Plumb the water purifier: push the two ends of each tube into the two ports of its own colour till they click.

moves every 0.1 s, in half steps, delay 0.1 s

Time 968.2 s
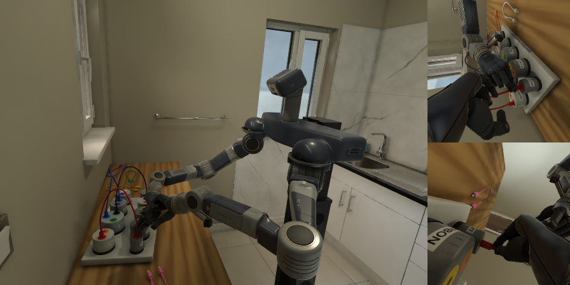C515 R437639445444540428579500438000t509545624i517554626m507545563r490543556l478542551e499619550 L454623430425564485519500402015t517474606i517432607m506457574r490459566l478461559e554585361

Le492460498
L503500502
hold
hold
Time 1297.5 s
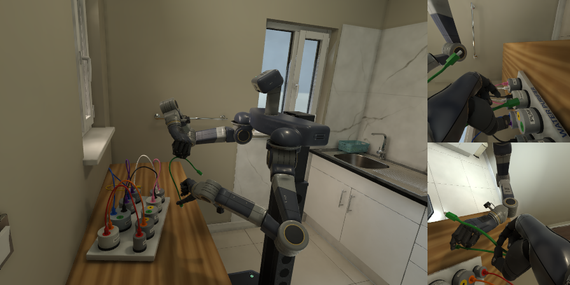C515 R469583486484597480577500436000t518539606i519552607m506545563r490543556l478542551e469580568 L473627483427564524485519403024t515480624i515426625m506457574r490460566l479461559e569617412

Li500504500
Lt500497500i500503500
Lt500497500i500503500
Lt500497500i500503500
Lt500497500i500503500
Lt500497500i500503500
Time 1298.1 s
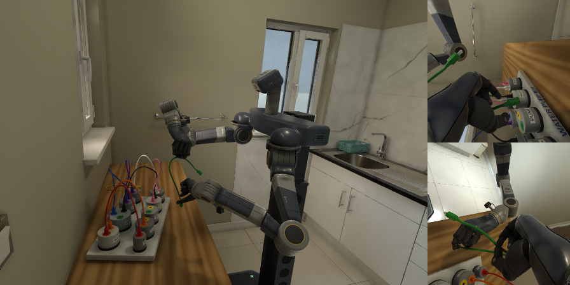C515 R469583486484597480577500436000t518539606i519552607m506545563r490543556l478542551e469580568 L473627483427564524485519403015t515474624i515431625m506457574r490460566l479461559e569617411

Lt500497500i500504500
Lt500497500
Lt500497500i500504500
Lt500497500i500504500
Lt500497500
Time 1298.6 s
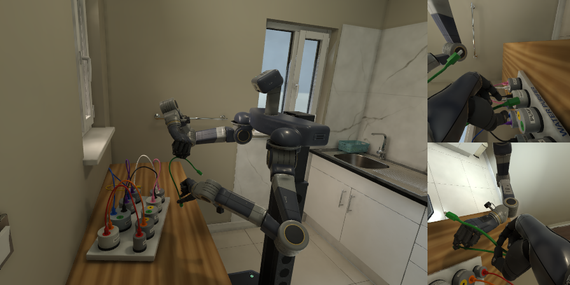C515 R469583486484597480577500436000t518539606i519552607m506545563r490543556l478542551e469580568 L473627483427564524485519403010t515471624i515435625m506457574r490460566l479461559e569617411

Lt500497500i500504500
Lt500497500i500504500
Lt499497500i500504500
Lt499497500i500504500
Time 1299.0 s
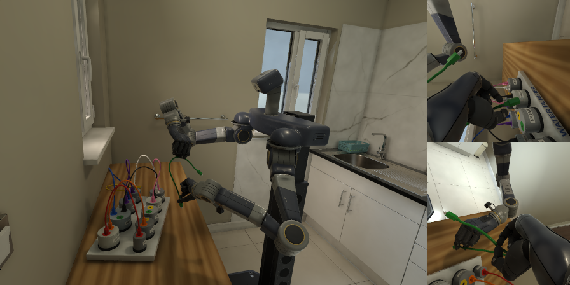C515 R469583486484597480577500436000t518539606i519552607m506545563r490543556l478542551e469580568 L473627483427564524485519403005t516468624i516439625m506457574r490460566l479461559e569617411

Lt500497500i501504500
Lt500496500i500504500
Lt500496500i500504500
Lt500496500i500504500
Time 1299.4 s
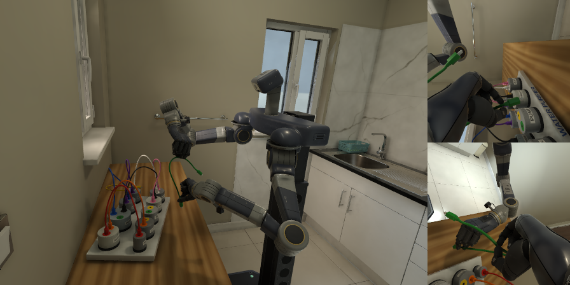C515 R469583486484597480577500436000t518539606i519552607m506545563r490543556l478542551e469580568 L473627483427564524485519403000t515464624i516444625m506457574r490460566l479461559e569617411

Lt500495500i501505500
Lt500494500i501506499
Lt500493499i501507498
Lt500491499i501507498
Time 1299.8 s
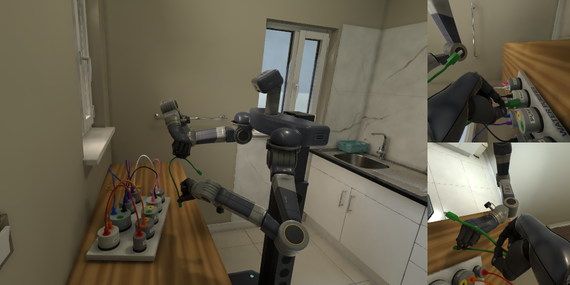C515 R469583486484597480577500436000t518539606i519552607m506545563r490543556l478542551e469580568 L473627483427564524485519403000t515463626i516446626m506457574r490460566l479461559e569617411

Lt501489497i502511497m500500499r500500499
Lt502481493i504520493m500500497r500500497l500500498
Lt503472488i505528487
Lm500500497r500500497l501500497
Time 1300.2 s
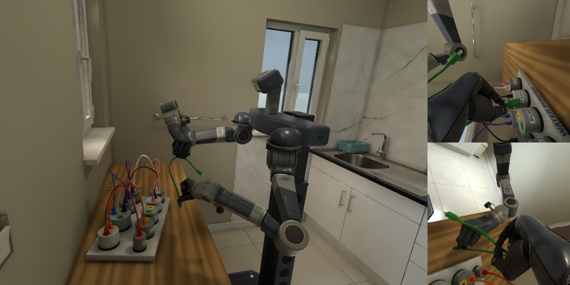C515 R469583486484597480577500436000t518539606i519552607m506545563r490543556l478542551e469580568 L473627483427564524485519403000t515463626i516446626m506457573r490460565l479460559e569617411

Lm500500497r500500497
Lm500500497r500500497l501499498
Lm500500497r500500497l500500498
R494502506496498502500 L490500501500496500500m500500497r500500497l500500498
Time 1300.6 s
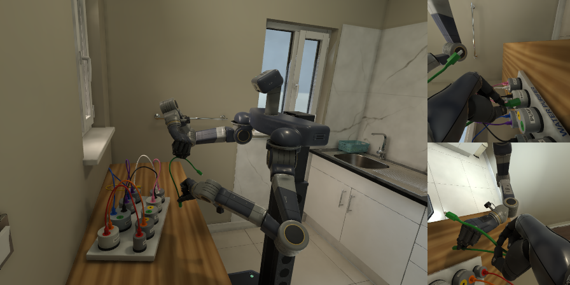C515 R469583486484597480577500436000t518539606i519552607m506545563r490543556l478542551e469580568 L473627483427564524485519403000t515462626i516446626m506457569r490460562l479460556e569617411

R477510517490496506500 L464500498499490502500m500500497l500500498
R456518528482494511500 L437500494495486504500m500500497r500499497l500499498
R438524536475492516500 L417500492494482503500m501500497l500499498e437480494
R428528541471490518500 L410500492494478503500l500499498e431474495
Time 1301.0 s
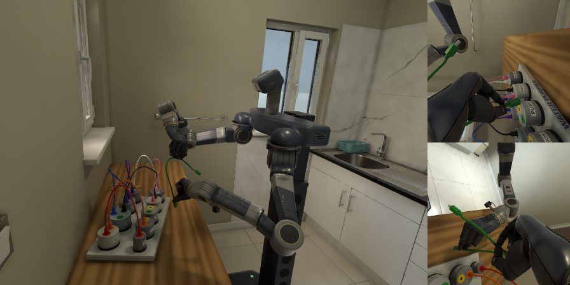C515 R464586488480594473579499438000t518539606i519552607m506545563r490543556l478542551e470584572 L465627482425563519490518402000t515462626i517446626m506457566r490460559l479460553e564616411

R427530543468488519500 L408500491493478505500m500499498r499499499e430478501
R427530543468488519500 L408500491494478506500l500499499e431480508
R428530541470488520500 L408498491494478506500r500499499
R426530540470488520500 L409498489494478506500r500499499
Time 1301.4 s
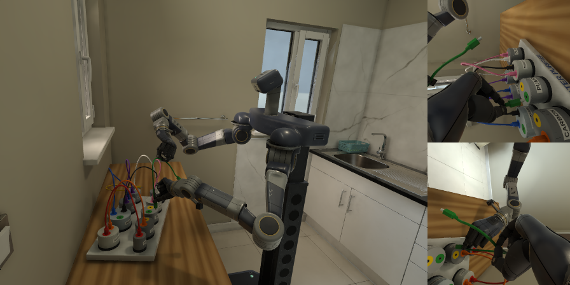C515 R445592497470580448584497446000t518539606i519552607m506545563r490543556l478542551e474597583 L442627479421561502507513401000t515462626i517446626m506456563r490459557l478458551e545610413

R427530539471490518500 L408500488493478505500m500499500r500498499
R426530540471490518500 L412502489493480505500
R427532539470488520500 L423506490495484504500e443482527
R433530536473490519500 L434510490498490503500
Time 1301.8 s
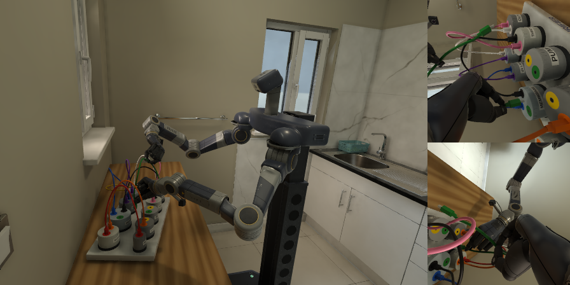C515 R430598504466564432588497453000t518539606i519552607m506545563r490543556l478542551e477602585 L424628477420559489520508402000t515462626i517446626m506455563r490457556l478458551e534608417

R446522529478492515500 L445512491
R464514518484494512500 L462510494499498502500
R486506508 L484504495
hold
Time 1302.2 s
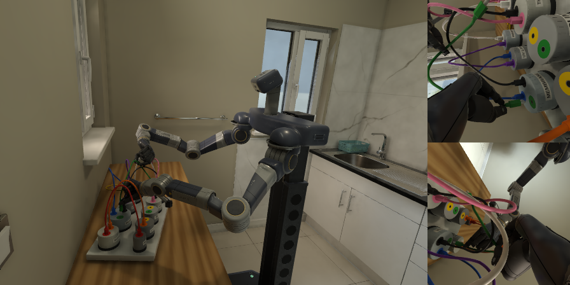C515 R418603510465548419591499459000t518539606i519552607m506545563r490543556l478542551e477602585 L411630475420558484525508403000t515462626i517446626m506455563r490457556l478458551e526605422

R504496500
hold
L502500501
hold
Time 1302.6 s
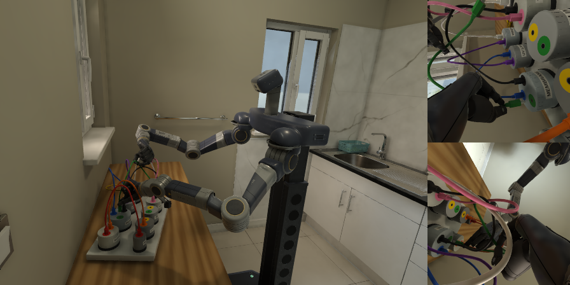C515 R418603511464547419591500459000t518539606i519552607m506545563r490543556l478542551e477602585 L411630475420558484525508403000t515462626i517446626m506455563r490457556l478458551e526605422

R501498498
hold
hold
hold
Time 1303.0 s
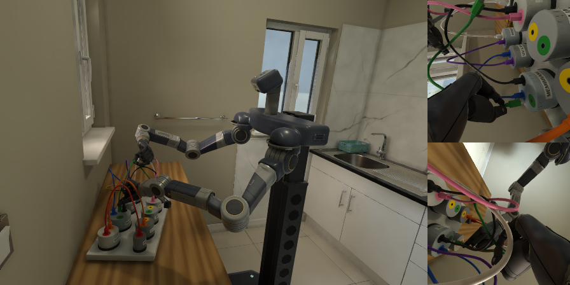C515 R417603510464547419591500459000t518539606i519552607m506545563r490543556l478542551e476602585 L411630475420558484525508403000t515462626i517446626m506455563r490457556l478458551e526605422

L502504497503500495500
L501510494505500491500
L502510497504500493500
L503508499
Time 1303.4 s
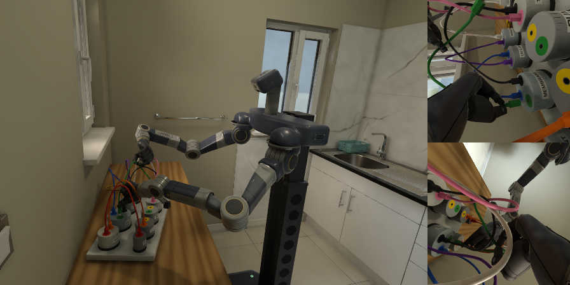C515 R417603510464547419591500459000t518539606i519552607m506545563r490543556l478542551e476602585 L411632474422561485525509404000t515462626i517446626m506455563r490457556l478458551e525605423

hold
L503502499
hold
hold
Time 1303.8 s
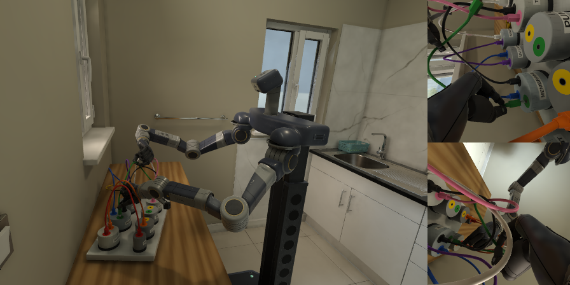C515 R417603510464547419591500459000t518539606i519552607m506545563r490543556l478542551e476602585 L411633474423562485525509404000t515462626i517446626m506455563r490457556l478458551e525605423

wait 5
L502502501500500496500
L499506502501500494500
L499510502500500496500
L502512501
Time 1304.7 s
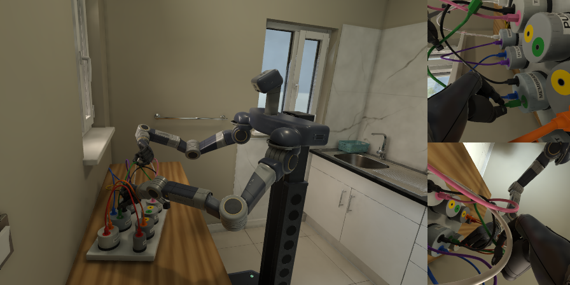C515 R417603510464547419591500459000t518539606i519552607m506545563r490543556l478542551e476602585 L410634474424564486525508404000t515462626i517446626m506455563r490457556l478458551e524605423

L503510499
L503508499
Lt503474490i505526489
Lt502477491i504523491
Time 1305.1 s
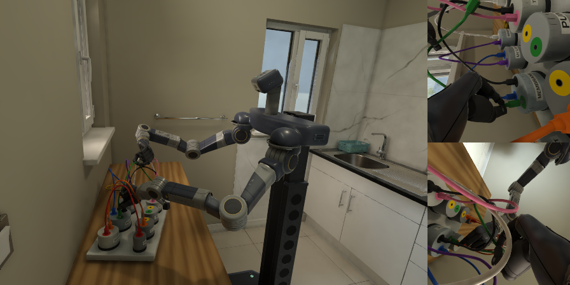C515 R417603510464547419591500459000t518539606i519552607m506545563r490543556l478542551e476602584 L410635474424564485525508404000t515462626i516446626m506455563r490457556l478458551e524605424

L503508499t502481493i504519493m500501501r500500501l500501501
R503498499 L504514498t501486496i502513496m500501502r500501502l501501502
L505520496i502511496m500501504r500501503l501501503
L505524496t501487496m500501504r500501503l501501503
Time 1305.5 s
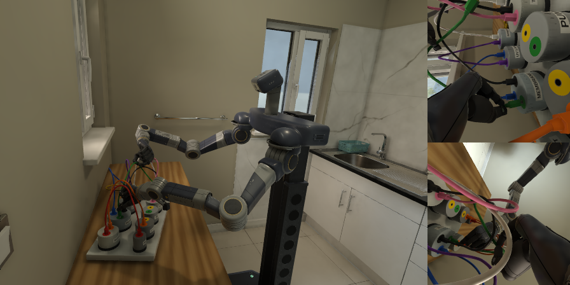C515 R417603510464547419591500459000t518539606i519552607m506545563r490543556l478542551e476602584 L410636474424564485525508404000t515463626i516447626m506456564r490458557l478459552e524606424

L505526499m500500504r500501503
L505524499l500501502
Lt501486496
Lt502485495i502512496
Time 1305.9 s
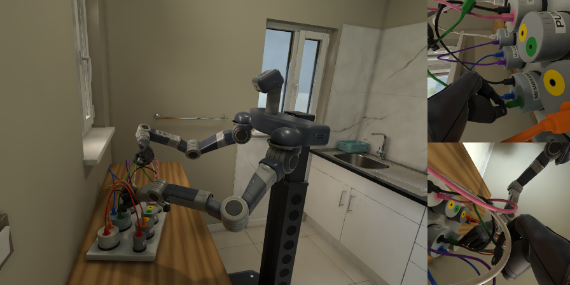C515 R418603510464547419591500459000t518539606i519552607m506545563r490543556l478542551e476602584 L411637474423563485525509404000t514464626i516447626m506456569r490459561l479460555e525607424

Lt502484495i503513496
L504524498t502483494i503515495m500500499l501499499e499500502
L504532498t502481494i503516494r500500499
L504540498t503481493i502518493m500500498
L505542496t505481494i501519493r500499498l500500499
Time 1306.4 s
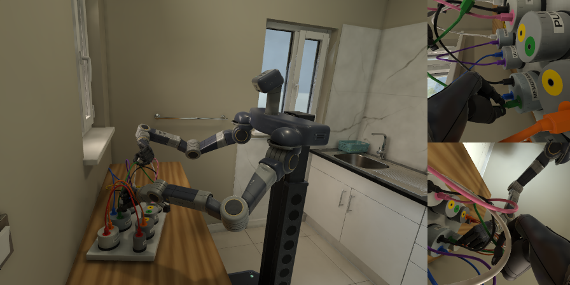C515 R418603510464547419591500459000t518539606i519552607m506545563r490543556l478542551e476602584 L411638473423563485525509404000t511462625i518446627m506456568r490459561l479460555e525607424

L504542489t508485495i499518493l500500499
L505542480t506491498i494510496
L504540472m500500501r500501501l500500501
Lm500500502r500501502
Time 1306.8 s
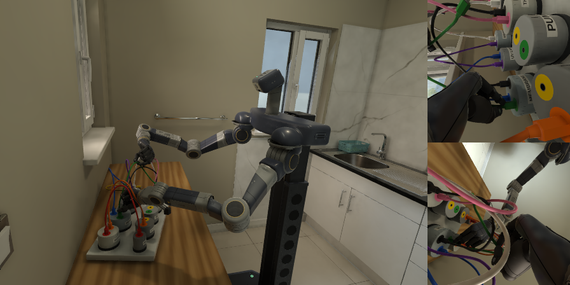C515 R418602511464547419591500459000t518539606i519552607m506545563r490543556l478542551e476601584 L412640474423563487524510404000t504458623i516445627m506456567r490458559l479460554e526609425

hold
L495530481
hold
hold
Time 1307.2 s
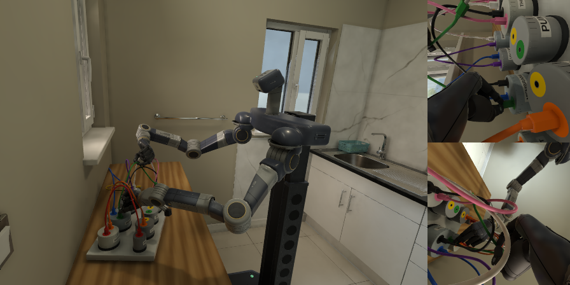C515 R418602511464547419591500459000t518539606i519552607m506545563r490543556l478542551e476601584 L412640473423563487524510403000t511456624i515442627m506456569r490459561l478460555e527609425

L493522489
L491512495
L490502501
L491494504
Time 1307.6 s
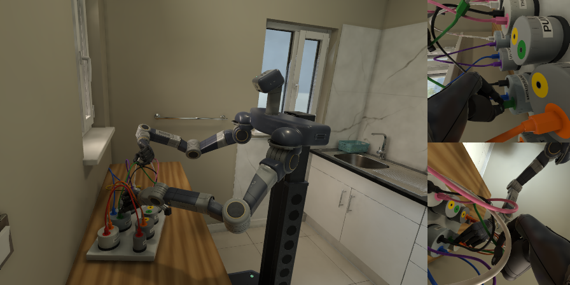C515 R418603510464547419591500459000t518539606i519552607m506545563r490543556l478542551e476601584 L412640473424564487525509404000t512457624i516443627m506456569r490459561l478460555e526609425

L492494502
hold
hold
hold
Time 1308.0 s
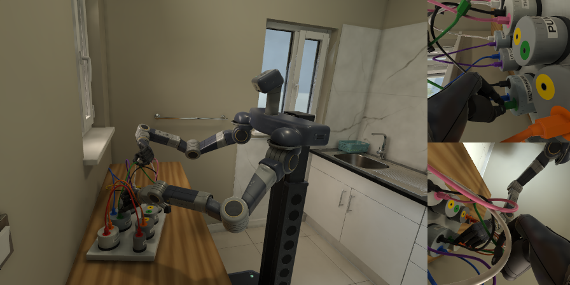C515 R418602510464547419591500460000t518539606i519552607m506545563r490543556l478542551e476602584 L412639474425565486525508404000t514460625i516446626m506456569r490459561l478460555e525607424

Lt502491497m500501501r500500501l501501501
Lt502497498i501505498m500501502r500500502
Lt501508500i499493500m500501504l500500502
Lt501515500i499484500m500500505r500500502l500500503
Lt501516499i499483499r500500502
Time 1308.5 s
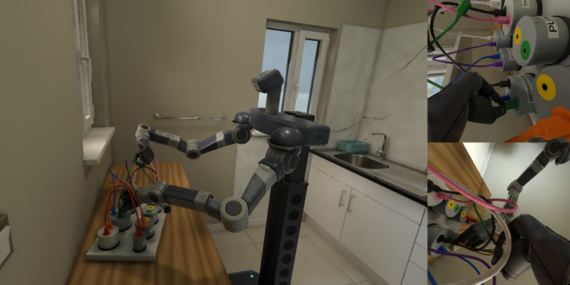C515 R417603510464547419591500459000t518539606i519552607m506545563r490543556l478542551e476602584 L411639474425564486525508404000t514462625i516446626m506457571r490459562l479460556e525607425

Lt500511499i499487499r500500502
Li499495499r500500502l500500501
Lt500501500
L508496502i500501500r500501501
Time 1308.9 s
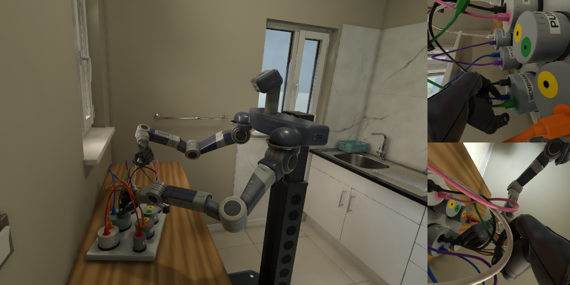C515 R417603510464547419591500459000t518539606i519552607m506545563r490543556l478542551e476602585 L410639474425564485525508404019t515477624i515429625m506457574r490459565l478460559e525607425

L524492507e510496487
R504498498 L543484509e523496476
R509484477 L562470513e534498469
R514472455e491488483 L573458514e539500469
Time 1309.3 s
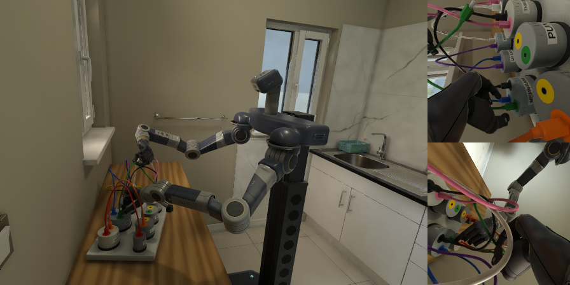C515 R417603510464547419591500459000t518539606i519552607m506545563r490543556l478542551e476602584 L415638475425564485526508404019t515477624i515430625m506457574r490460566l478460559e528607422

R521464436501506498500e491488479 L575450513e537500473
R522466430502514497500 L573446514e535498476
R522482439508528491500 L572444516e530496480
R517498454512544486500 L570444515501502498500e525494480
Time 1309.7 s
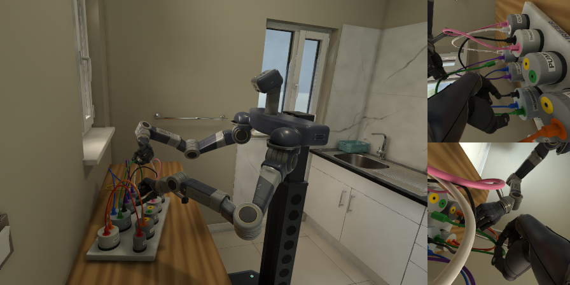C515 R420596498461549422589499455000t518539606i519552607m506545563r490543556l478542551e475600581 L430628478424564485526508404019t515477624i515430625m506457574r490460566l478460559e536607415

R515506462512550484500 L570446515501508494500e521482475
R514512467512552484500 L567452511502514489500e518468473
R512514468512552484500 L554466503504526481500e510460475
R511514469512552484500 L539480497508534474500
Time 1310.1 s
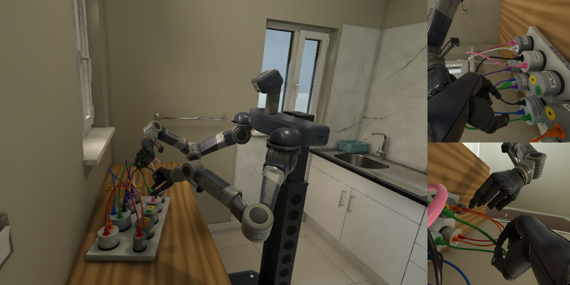C515 R422598489444561444568496427000t518539606i519552607m506545563r490543556l478542551e477604581 L446616480426567490521508402019t515477624i515430625m506457574r490460566l478460559e542603410

R510514467514552483500 L526488492510538471500
R510512467513550485500 L518492492509540473500
R509512473511544485500 L514494496509534477500
R507508481507536488500 L510496499506526482500
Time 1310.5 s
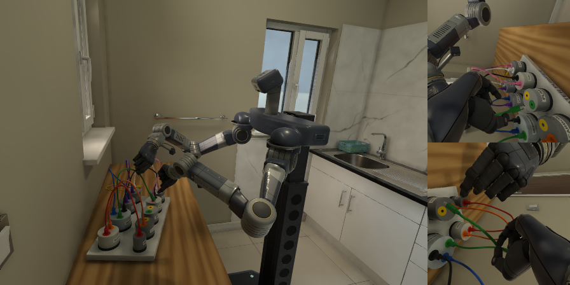C515 R424602483436572474535498406000t518539606i519552607m506545563r490543556l478542551e476602578 L453614480441580512496512401019t515477624i515430625m506457574r490460566l478460559e540598408

R506504490504520493500 L507498500503514490500
hold
hold
R502498504
